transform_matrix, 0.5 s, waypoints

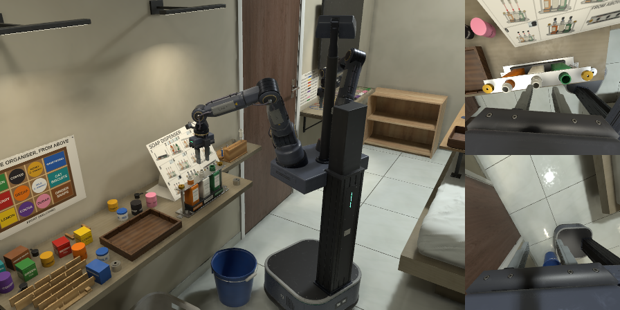R 401 -439 197, 0 0 -100, -100 -4 0, 55. L 155 612 213, 0 0 -100, 13 -99 0, 39. Base. Camera -1305 1409 982, 76 -50 -41, -56 -83 -2
right matrix: 0.043 -0.999 0.002 0.401 -0.999 -0.043 0.003 -0.439 -0.003 -0.002 -1.000 0.197; gripper: 0.055
left matrix: 0.992 0.129 0.001 0.155 0.129 -0.992 0.003 0.612 0.002 -0.003 -1.000 0.213; gripper: 0.039
base: 0.000 0.000 0.000

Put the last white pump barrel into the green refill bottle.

right matrix: 0.043 -0.999 0.001 0.402 -0.999 -0.043 0.004 -0.440 -0.004 -0.002 -1.000 0.196
left matrix: 0.943 -0.333 0.002 0.274 -0.333 -0.943 -0.001 0.453 0.002 0.000 -1.000 0.209
